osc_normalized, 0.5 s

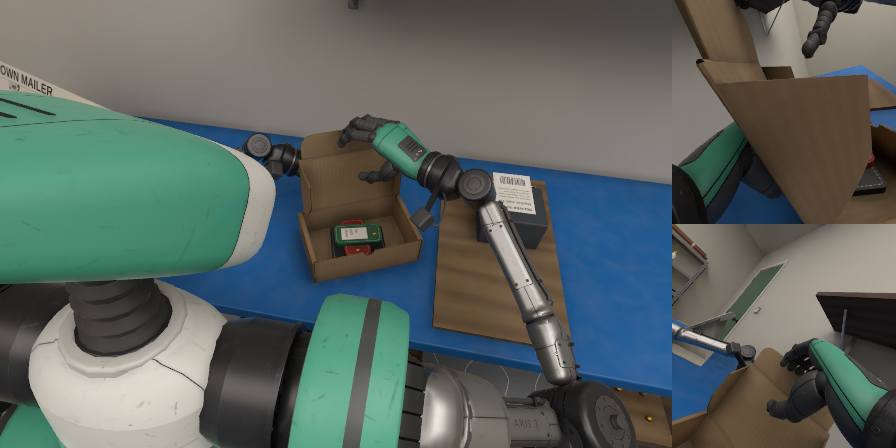R 511 -131 1020, 36 68 -64, 30 56 77, 55, tips 15 12 125, 21 81 125, 4 82 125, -13 82 122, -27 84 109. L 564 -111 851, -16 -48 -86, -48 80 -36, 50, tips 15 -14 124, 21 -79 125, 4 -79 125, -13 -80 122, -27 -82 109. Base. Camera -81 -216 1513, 65 13 -74, 20 -98 0

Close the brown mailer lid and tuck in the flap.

[0.030, 0.045, -0.070, -0.509, 0.265, -0.006, -0.14, 0.000, 0.000, 0.000, 0.000, 0.000, 0.000, 0.000, 0.000, 0.000, 0.000, 0.000, 0.000, 0.000, 0.000, 0.000, 0.000, 0.000, 0.000, 0.000, 0.000, 0.000, -0.04, 0.000, 0.000, 0.000, 0.000, 0.000, 0.000, 0.000, 0.000, 0.000, 0.000, 0.000, 0.000, 0.000, 0.000, 0.000, 0.000, 0.000, 0.000]
